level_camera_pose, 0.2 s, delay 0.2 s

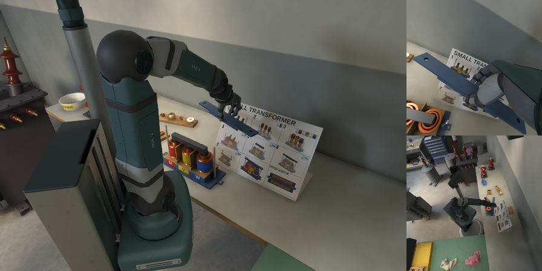R 67 511 864, -16 97 20, 78 0 63, 30, tips 16 24 124, 21 69 125, 4 69 125. Base. Camera 814, -2 57 82, 100 4 0
R517628466484597520578500563030t500500500i500500500m500500500 B500500500

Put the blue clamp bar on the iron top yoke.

R517627466484597520578500563015t501524493i500484496m500492497 B474498595
